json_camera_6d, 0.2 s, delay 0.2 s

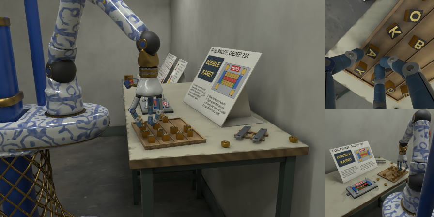R -42 42 980, 1 96 27, 89 -13 44, 20, tips 0 -38 146, 7 4 147, -7 4 147. Base. Camera 359, -2 -96 -26
{"arm": {"position": [-0.042, 0.042, 0.980], "rotation": [-0.455, -0.240, 0.857, 0.890, -0.132, 0.436], "gripper": 0.020, "thumb": [0.000, -0.038, 0.146], "index": [0.007, 0.004, 0.147], "middle": [-0.007, 0.004, 0.147]}, "base": [0.000, 0.000, 0.000]}

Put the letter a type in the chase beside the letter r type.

{"arm": {"position": [-0.042, 0.045, 0.981], "rotation": [-0.456, -0.231, 0.860, 0.890, -0.129, 0.437], "gripper": 0.020, "thumb": [0.000, -0.037, 0.146], "index": [0.007, 0.004, 0.147], "middle": [-0.006, 0.005, 0.146]}, "base": [0.000, 0.000, 0.000]}
